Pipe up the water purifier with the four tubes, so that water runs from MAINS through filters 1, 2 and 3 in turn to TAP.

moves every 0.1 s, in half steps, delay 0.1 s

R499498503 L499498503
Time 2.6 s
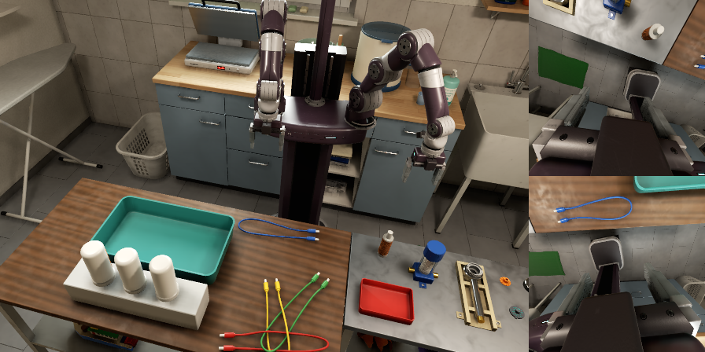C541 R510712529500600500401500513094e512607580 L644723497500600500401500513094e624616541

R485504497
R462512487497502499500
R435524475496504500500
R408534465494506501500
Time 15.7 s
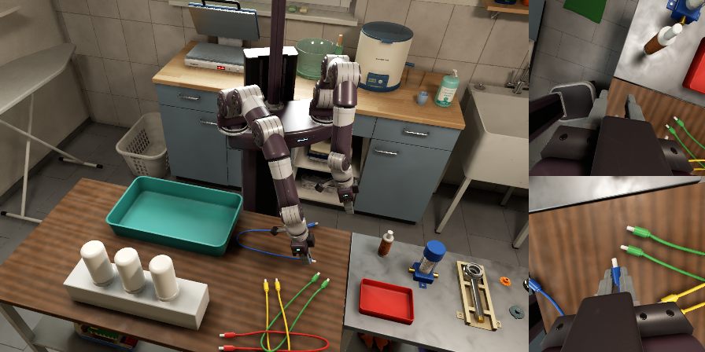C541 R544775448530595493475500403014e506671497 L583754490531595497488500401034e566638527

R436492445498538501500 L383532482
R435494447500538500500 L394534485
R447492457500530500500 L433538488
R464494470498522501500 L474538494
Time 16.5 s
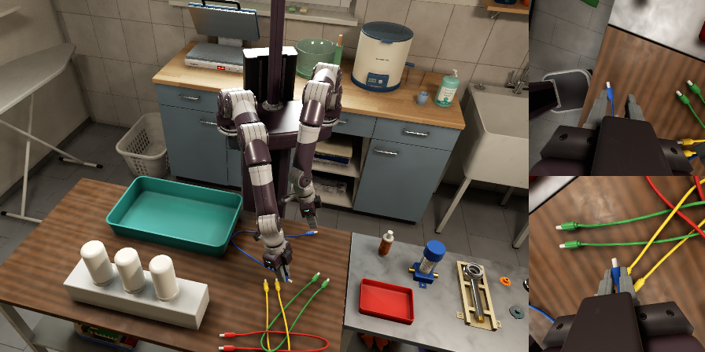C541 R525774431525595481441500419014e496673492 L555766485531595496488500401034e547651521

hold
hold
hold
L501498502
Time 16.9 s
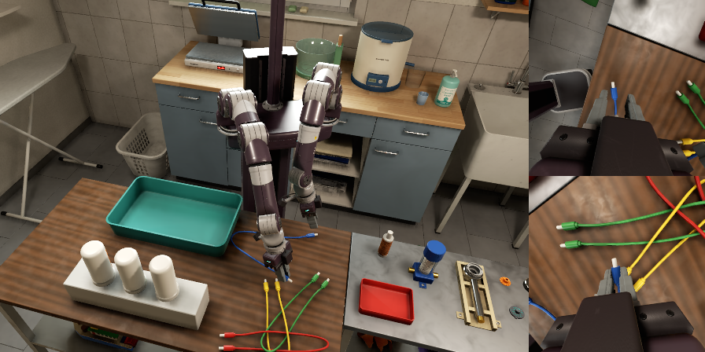C541 R525774431525595481441500419014e496673492 L555766485531595496488500401034e548651521

hold
hold
hold
L492514502500486500500
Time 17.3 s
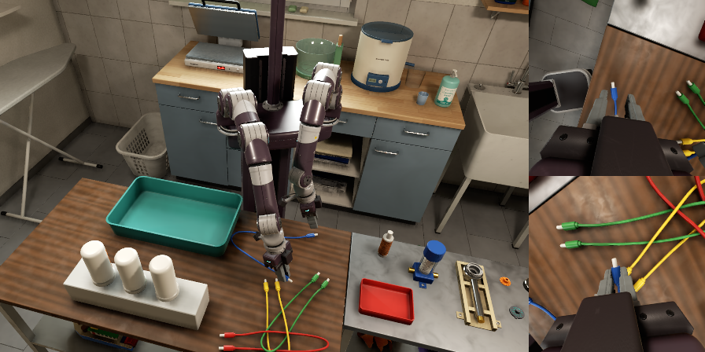C541 R525774431525595481441500419014e496673492 L555766485531595496488499401034e548651521

L485534502500470500500
L482554501502460499500
L486568504500458500500
L500568504498474501500
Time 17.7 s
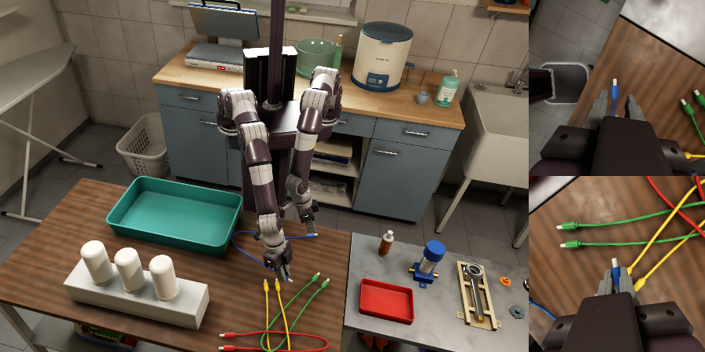C541 R525773431525595481441500419014e496673492 L552774485532595503507500400034e545659518

L512558505
L512536505
L506514503498500501466
L502506503
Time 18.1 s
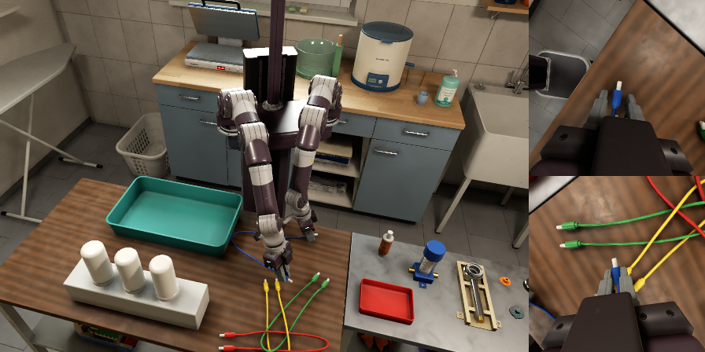C541 R525774431525595481441500419014e496672492 L553786486531595506519500402034e545671515

R501498502
L503506498500500500500
R502496499 L503502498
R501478502500502500500 L503482498
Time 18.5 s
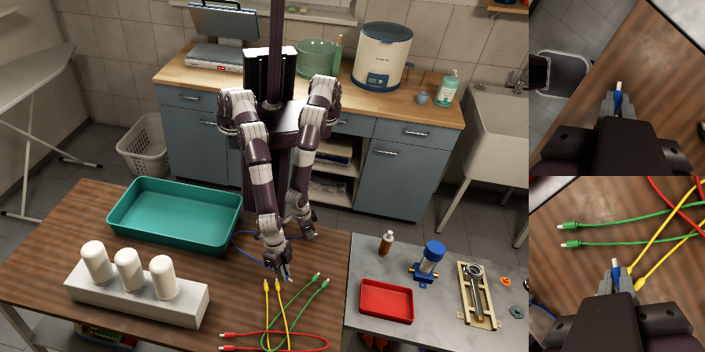C541 R525773431525595481441500419014e496673492 L553786486530595507519501402014e545671514

R500456507500504500500 L503458501500502500500
R497436527500514500500 L502436503502506499500
R493424548501524502500 L505422504502514499500
R492416558501530502500 L511412503504530500500
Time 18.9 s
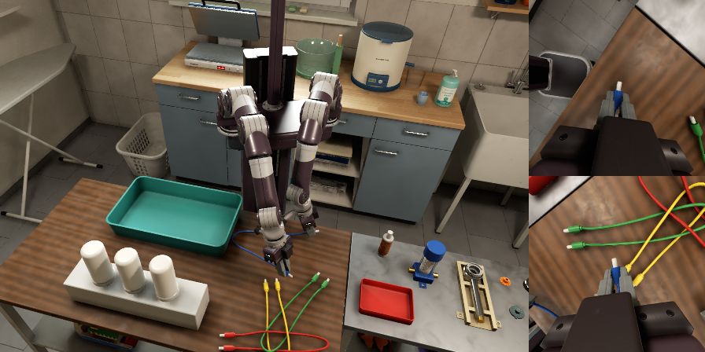C541 R524765433524595480436500423014e496663495 L553778485531595506517501402014e546664516

R490416559503532501500 L518410499509546499500
R490416559503532501500 L520410495512558500500
R491418556503532501500 L522414494513564502500
R491416556500532500500 L523414496514566504500
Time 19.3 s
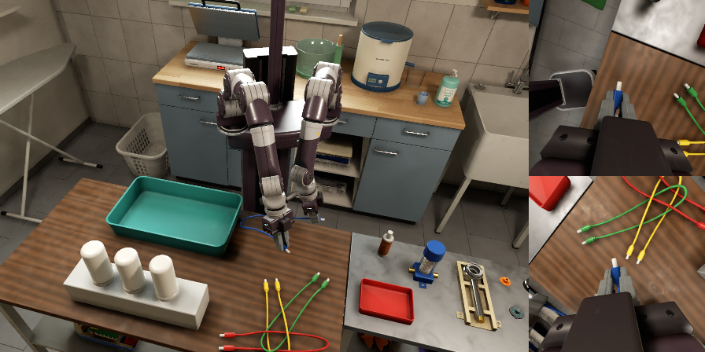C541 R522745447518595474418500443014e495638509 L557757484531595499478506403014e551643524

R491416556500532500500 L521414497512566505500
R490414559503532501500 L521414497508568507500
R490416559503532501500 L519416496507566508500
R489418557501532502500 L518414494500566507500
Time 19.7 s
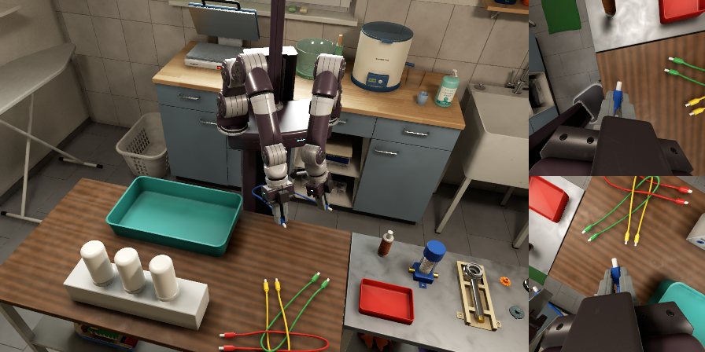C541 R520726459512595471407500464014e493623526 L562738483524597492432511427014e558628534

R489422553501528502500 L517414493491566508500
R492436542501518502500 L517414493483564507500
R495454531503508501500 L517416493482560506500
R498476517 L513430495489540502500
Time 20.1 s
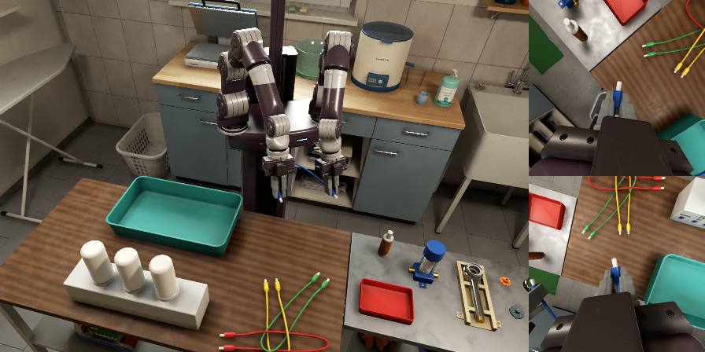C541 R518711470506595469402500480014e490615538 L565719481510596474405501468014e566616549

R500492504500502500500 L510448497496520500500
R499498498 L505472497
hold
hold
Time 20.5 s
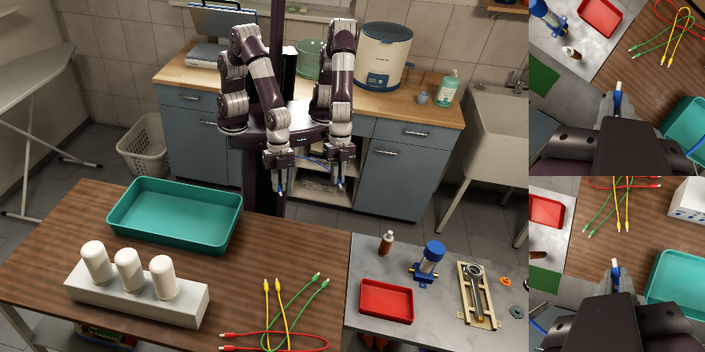C541 R518710471506595470402500482014e490614539 L567710480505595470402500481014e567613554

hold
hold
L499498503
R499498503 L499498503
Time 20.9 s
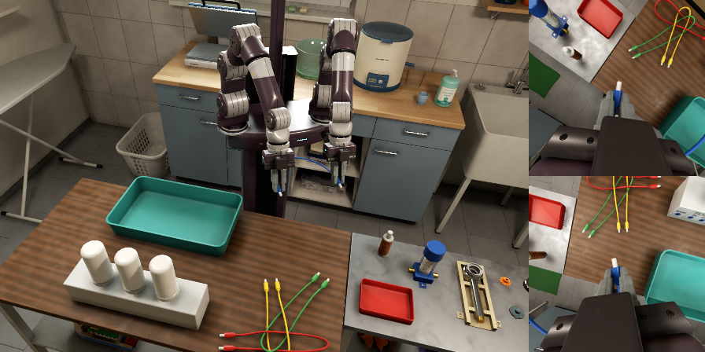C541 R518709471506595470402500482014e489614539 L567710480506595470402500481014e567613554

hold
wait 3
L499498503 B499498497
B497488485
R498498504 B494474467
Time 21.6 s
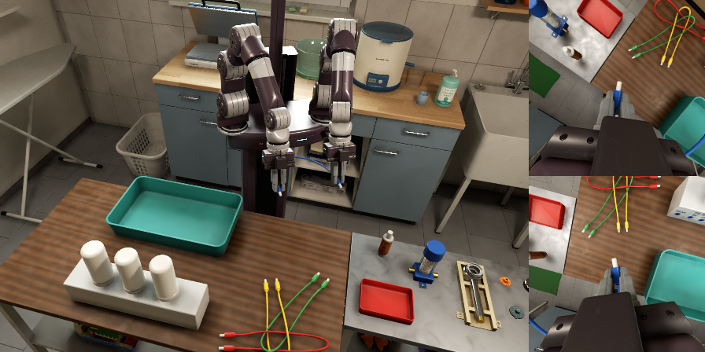C541 R517709471505595470402500482014e486614540 L566710480505595470402500482014e564613553

B491462452
B489457444
B489458446
B491466456
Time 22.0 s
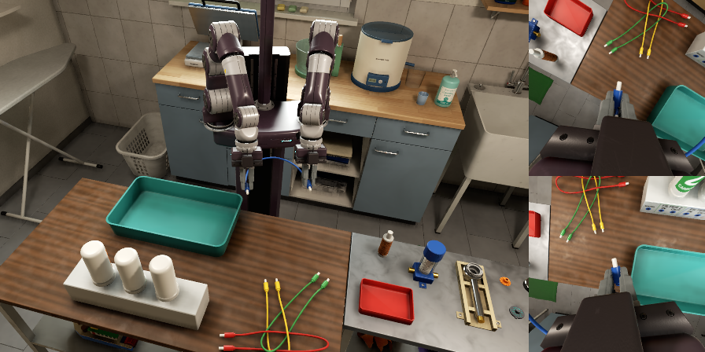C541 R486710473502595469400500495014e467614545 L536710476502595469400500495014e546613549

B495479473
B499491487
B503488485
B506474470
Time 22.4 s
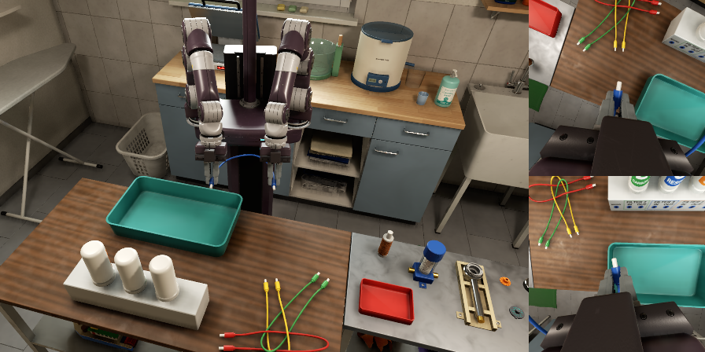C541 R464709478499595469400500505014e451614551 L514709476498595469400500505014e530613546

B509459454
B510451446
B509451446
B508459454
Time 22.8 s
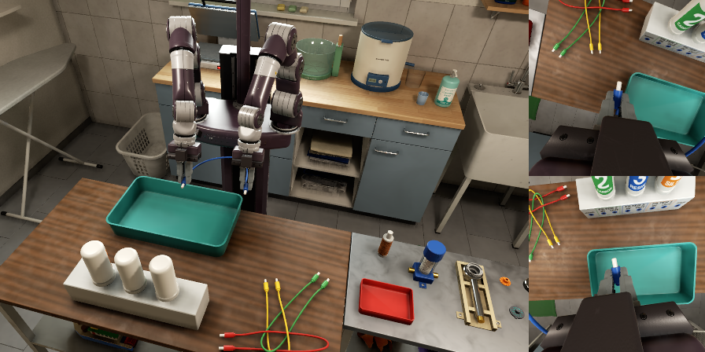C541 R428710480495595470402501519014e424614556 L477710471495595470402500519014e502613539

B506473469
hold
hold
hold
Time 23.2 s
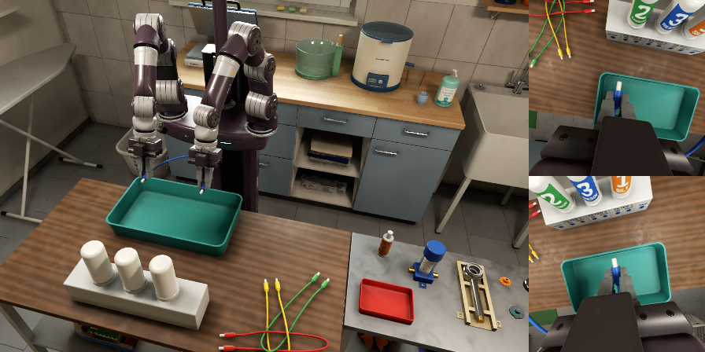C541 R411709485492595470404500526014e416614558 L459709472492595470404500526014e493613538

hold
hold
hold
hold
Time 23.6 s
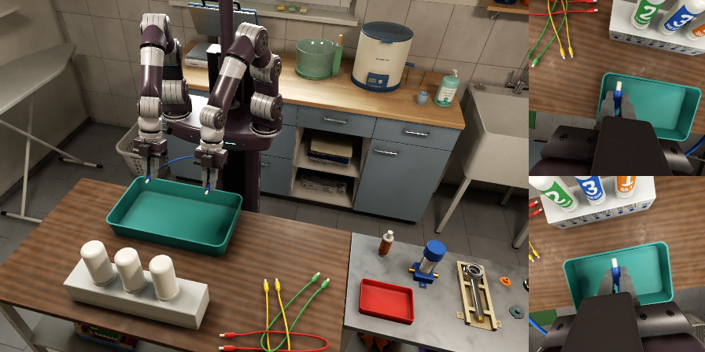C541 R413709484492595470404500526014e416614558 L461710471492595470403500526014e493613537

hold
hold
hold
hold
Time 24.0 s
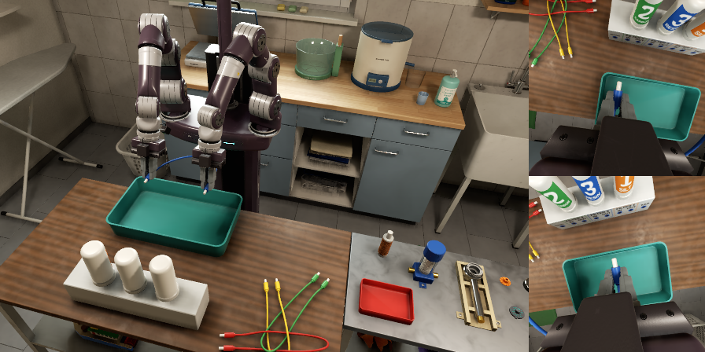C541 R412709484492595470404500526014e416614558 L460710472492595470403500526014e492613537

hold
R501518490 L498518489
R507542475 L498544476
R510568457 L498574457
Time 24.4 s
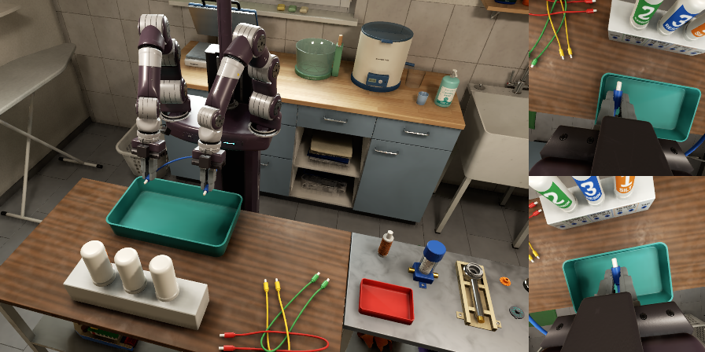C541 R412712483492595470404500527014e416617553 L460713470492595470403500526014e490616533

R512586445 L497598444
R513594442 L495612440498498501500
R515596443497498499500 L495614440
R516594444 L496610442
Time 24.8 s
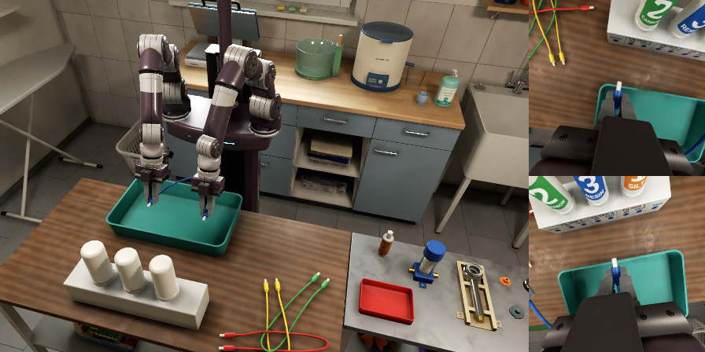C541 R414729472492595471404500527014e417626539 L459732459492595471403500525014e485626519

R515592445 L497600446
R514594444 L496572454497498499500
R515594443497498499500 L495540464
R514592444 L498516480
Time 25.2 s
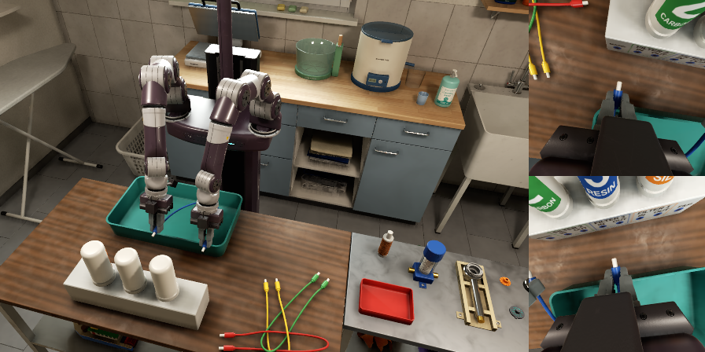C541 R417753457492595471403500526014e419650520 L458754446493595471403500524014e480646503

R510588446 L500502496
R506574450
R501560458
R496546465
